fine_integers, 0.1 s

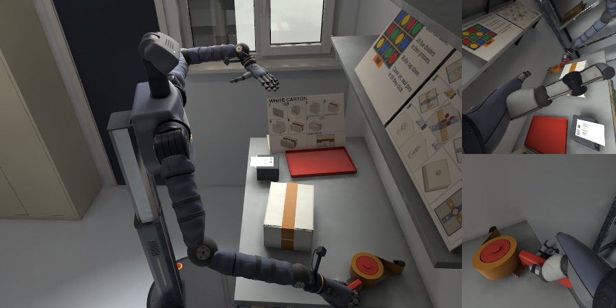R 580 -525 37, 59 39 -70, 56 -83 1, 15, tips 20 34 125, 17 65 125, 3 63 125, -12 59 121, -27 59 109. L 467 262 424, 11 -26 -96, -38 88 -28, 96, tips 123 -4 33, 27 -144 97, 4 -154 102, -17 -144 98, -39 -123 85. Base. Camera 155 -1136 1095, 9 82 -57, 98 -16 -8
57964,-52530,3687,-25932,-7966,-10834,1457,1980,3404,12481,1729,6459,12466,349,6263,12494,-1226,5885,12148,-2705,5911,10891,46667,26205,42355,-6159,29920,-4241,9600,12257,-375,3308,2696,-14352,9662,420,-15353,10189,-1745,-14433,9793,-3853,-12292,8468,0,0,0

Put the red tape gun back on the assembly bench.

57964,-52733,3767,-25965,-7881,-10750,57,2180,7804,9881,2029,4060,11566,446,5050,11925,-1126,5185,11848,-2755,5862,10899,46684,26178,42352,-6159,29922,-4235,9600,12257,-373,3303,2697,-14340,9703,420,-15335,10215,-1750,-14444,9780,-3861,-12288,8473,-4,0,-7
